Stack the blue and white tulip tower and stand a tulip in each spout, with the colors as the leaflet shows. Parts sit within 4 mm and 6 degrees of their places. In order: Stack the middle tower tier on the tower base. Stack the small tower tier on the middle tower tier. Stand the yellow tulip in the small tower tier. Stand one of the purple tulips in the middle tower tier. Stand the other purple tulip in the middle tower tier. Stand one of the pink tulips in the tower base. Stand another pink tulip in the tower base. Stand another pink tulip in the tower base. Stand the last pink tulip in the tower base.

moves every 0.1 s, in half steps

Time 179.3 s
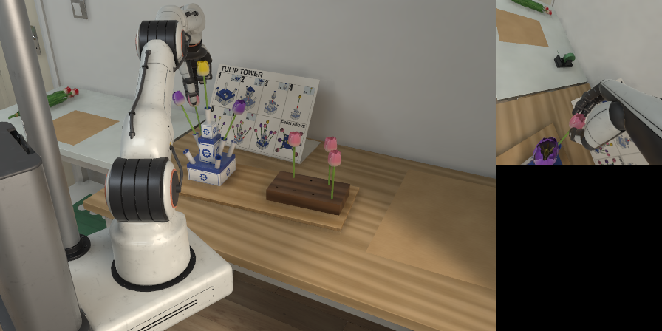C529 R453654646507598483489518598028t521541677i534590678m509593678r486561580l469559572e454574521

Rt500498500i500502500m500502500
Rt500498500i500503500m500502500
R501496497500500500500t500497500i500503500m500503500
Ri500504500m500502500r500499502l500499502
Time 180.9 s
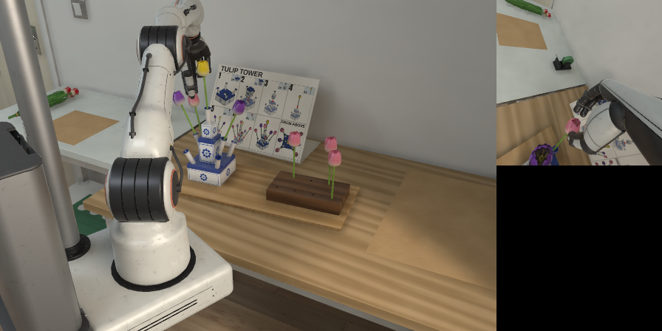C529 R452649648507598483489518598048t521532677i534601678m509601678r486557593l469555584e454578523

R504470507
R516470500t500498500i500502500m500502500
R539472487501496502500
R561470477500494504500
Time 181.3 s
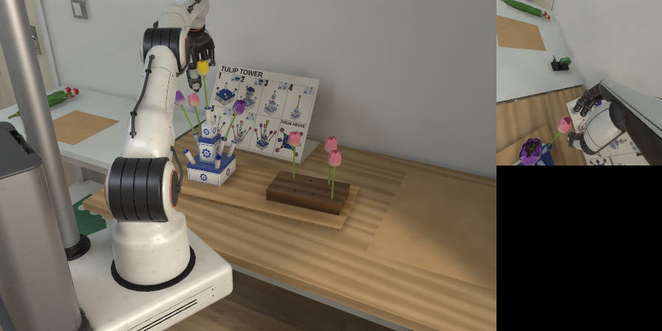C529 R458643648507598483487518598051t521530677i534603678m509603678r486557593l469555584e456579524

R579472465499490507500
R587476456500484509500
R592480448506482510500
R594486443509482511500
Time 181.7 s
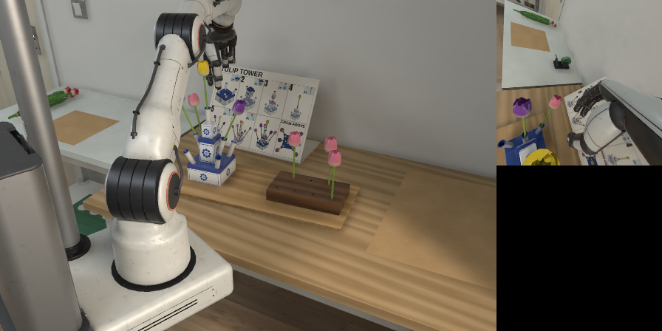C529 R476638639503599486475514596051t521530677i534603678m509603678r486557593l469555584e466570517

R593492436512484509500
R592496435514488508500
R586498433517492506500
R587504430518494504500
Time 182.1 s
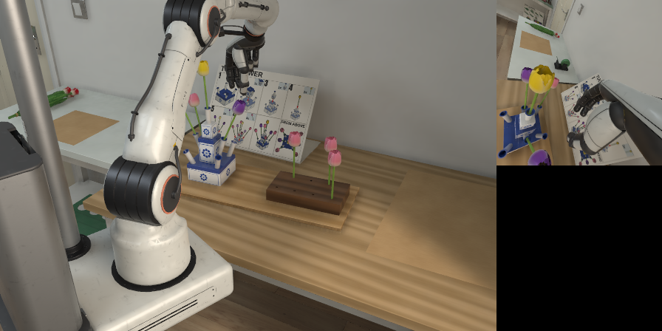C529 R496638626498600499466500594051t521530677i534603678m509603678r486557593l469555584e474558504

R583508428521496500500
R579510428521500497500
R579514424521504493500
R576518423519506489500
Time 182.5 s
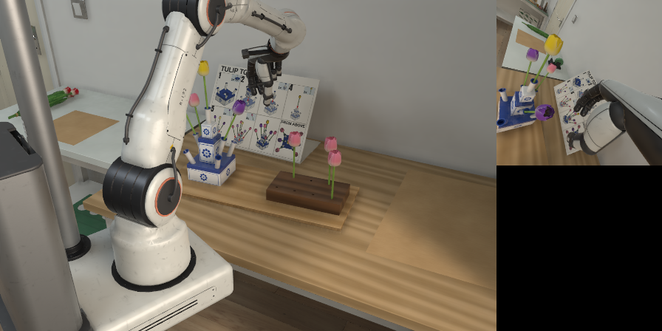C529 R514641611502599516466486593051t521530677i534603678m509603678r486557593l469555584e478549489

R570524424516508488500
R566526426515510487500
R559528430511510487500
R553530436508508489500
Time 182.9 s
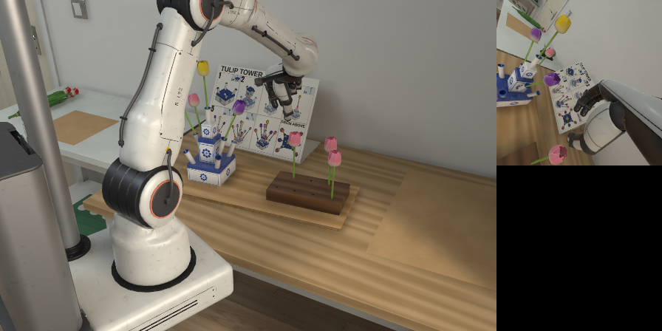C529 R528647596512596527471478593051t521530677i534603678m509603678r486557593l469555584e478543479

R542530449502506492500
R532528459
R517524477
R508522489
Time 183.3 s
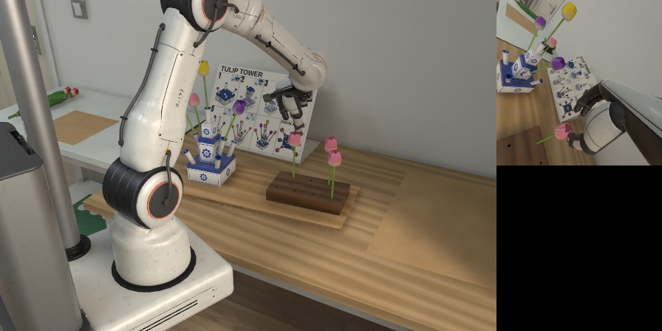C529 R534653589515595527473478594051t521530677i534603678m509603678r486557593l469555584e480543476

R500510496
hold
R498496497
hold
hold
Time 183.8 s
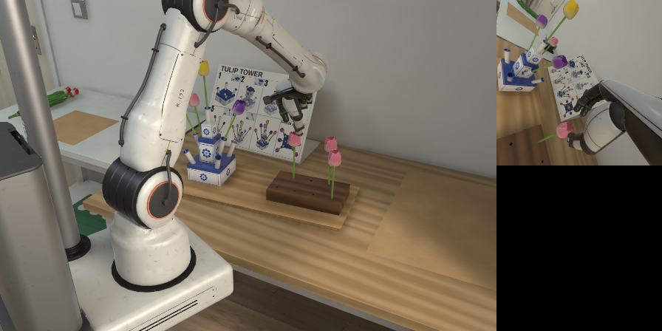C529 R534654589515595526472478594051t521530677i534603678m509603678r486557593l469555584e480543477

R501512493502500499500
R499528487
R498538488
R499536494
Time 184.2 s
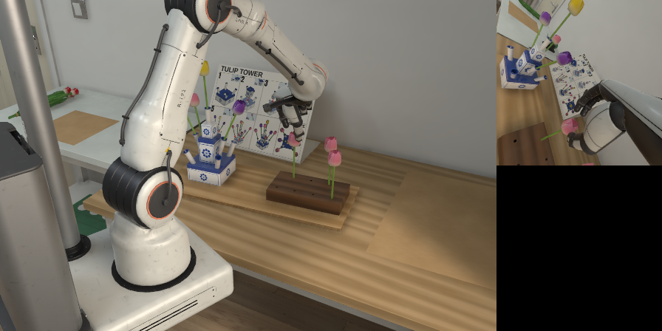C529 R534659588516595527472478594051t521530677i534603678m509603678r486557593l469555584e482544478

R500532496
R500524496t500503500i500497500m500497500
R500516496t500509500i500491500m500491500
R501508497t500512500i500488500m500488500
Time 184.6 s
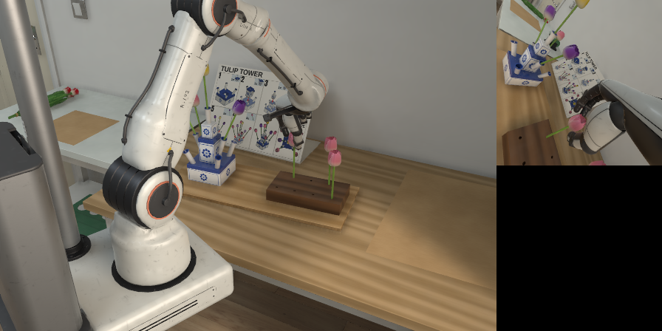C529 R534666587516595527472478594045t521533677i534600678m509600678r486557593l469555584e484546480

Rt500511500i500488500m500488500
Rt500499500i500499500m500499500
R498498497t501503499i499498499m500498499r500500499l501500499
Rt501509498i499497499m500496498r500500496l501501496
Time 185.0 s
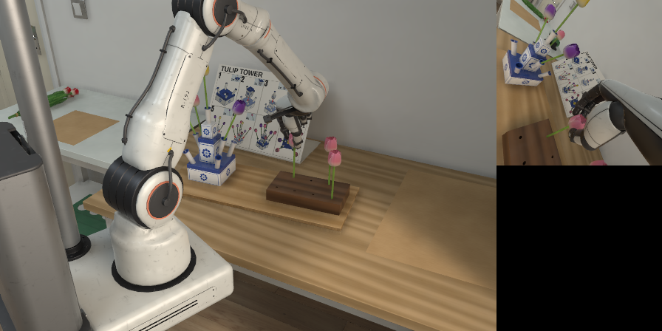C529 R534666587516595527472478594030t521540676i534591678m509592678r486557593l470555584e484546480

Rt501515496i499492498m500492497r500500496
Rt501512497r500500496l501501496
R499494498t500508498i500497499m500494498r500500496l501501497
R499476498t500507498r500500496l501501497
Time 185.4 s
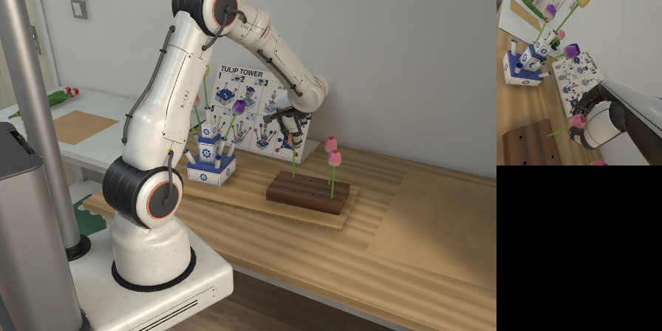C529 R534666587516595527472478594025t522543676i533588677m509591678r486557588l470557579e484546480

R499454498r500501496l500501497
R499436498t500508498r500501496l500501497
R497426502499498503500r499501496l500501497
R489418518498492508500r499501496l500501497
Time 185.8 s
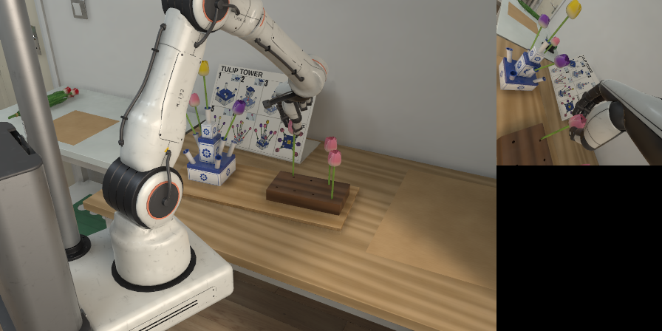C529 R534654588515595527472478593025t522543676i533588677m509591678r486558583l470558575e480543476

R480416534499486514500t500510498i499497499m499494498l500501497
R470424549497480520500t500511497i499496499r500502498
R461434561496476525500t501512497m499493498l500501499
R455448571497474527500i500495499r500502499
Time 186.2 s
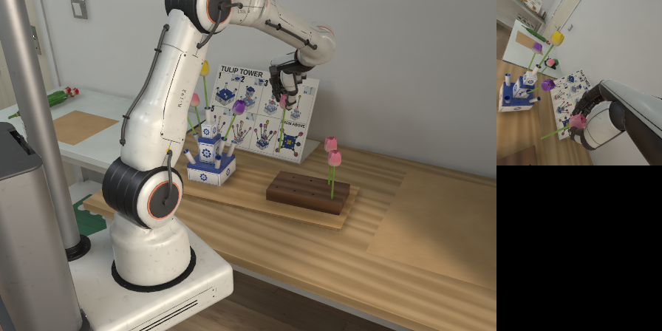C529 R527637598499597526462475589025t522543676i533588677m509590678r486559580l469559572e482546480

R453464575497476527500r499502499
R449478577496476525500
R451490571498478524500
R452502566500482521500
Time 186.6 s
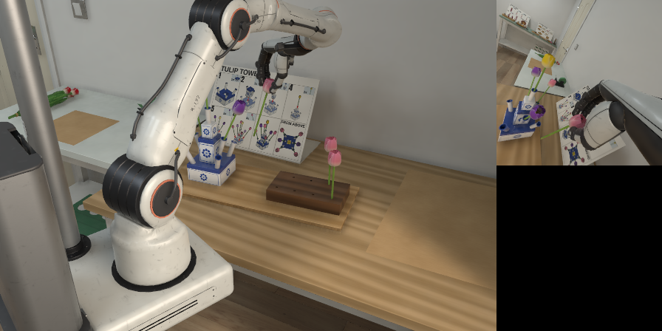C529 R516632615477595520452471583024t522543676i534588677m508590678r485561579l469560572e490559496

R456512557501484518500
R460522543502490512500
R468528529502496508500
R477524513
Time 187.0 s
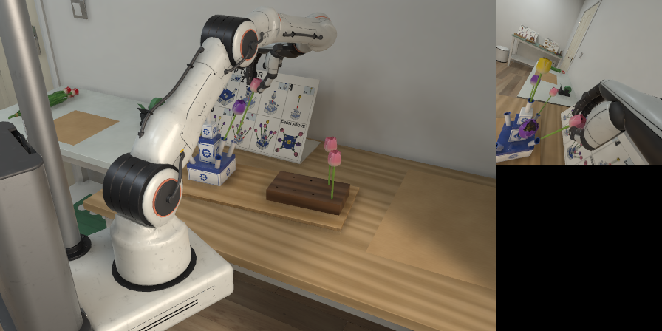C529 R507636625467593517447467579024t522543676i534588677m508590678r485561579l469560572e493570506

R487522501t500510498i499497499m500494498
Rt500511497i499496499
R498502497t499508498i499498499m500495498
hold
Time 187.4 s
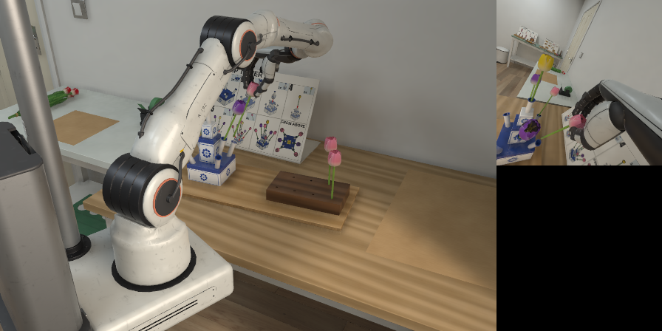C529 R505639625467593517448467579025t522543676i533588677m509590678r485561579l469560572e492570506

hold
hold
R501502497497498499500
R502504499495496496500
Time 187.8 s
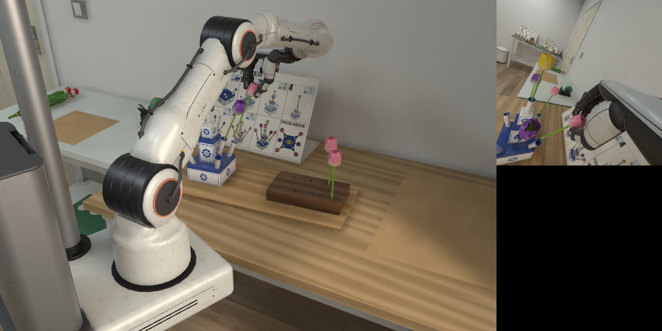C529 R505640625467593516447467578025t521543676i533588677m509590678r485561579l469560572e492571507

R502506499495496496500
R498506497
R494512494
R492514493
